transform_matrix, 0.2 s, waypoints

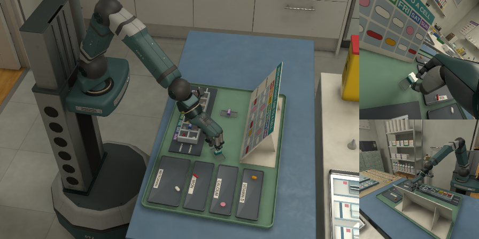R 601 -279 47, 13 -3 -99, 84 -53 12, 7, tips 15 31 124, 16 63 125, 7 43 71. Base. Camera 780 -1377 1275, -19 69 -70, 97 23 -3
matrix: 0.524 0.842 0.128 0.601 0.850 -0.526 -0.025 -0.279 0.046 0.122 -0.991 0.047; gripper: 0.007; thumb: 0.015 0.031 0.124; index: 0.016 0.063 0.125; middle: 0.007 0.043 0.071
base: 0.000 0.000 0.000

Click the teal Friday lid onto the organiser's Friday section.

matrix: 0.633 0.756 0.168 0.600 0.758 -0.649 0.065 -0.283 0.159 0.086 -0.984 0.047; gripper: 0.011; thumb: 0.015 0.028 0.125; index: 0.016 0.065 0.126; middle: 0.007 0.043 0.073
